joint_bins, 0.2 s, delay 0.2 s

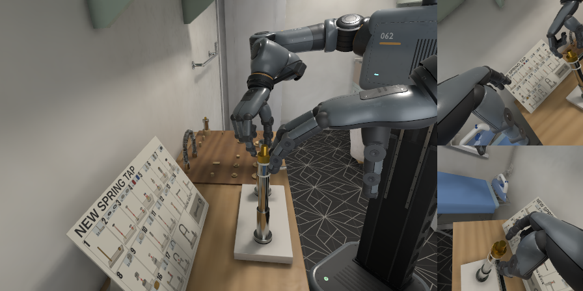R joints 66 59 -67 112 55 -57 69, 620 -58 303, -4 23 -97, 99 16 0, 28, tips 16 16 123, 26 77 125, 6 44 74, -13 40 67. L joints 58 50 -28 77 91 -67 -29, 718 190 386, 15 -21 -97, -55 79 -26, 96, tips 17 13 122, 29 -106 123, 6 -107 125, -18 -107 121. Torso joints 778. Base. Camera 983 374 570, -46 -78 -42, -85 53 -6

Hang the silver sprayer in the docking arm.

120 156 125 148 119 130 149 83 128 128 128 128 128 128 128 128 128 128 128 128 129 128 128 127 129 127 127 255 128 128 128 128 128 128 128 128 128 128 128 128 127 128 128 128
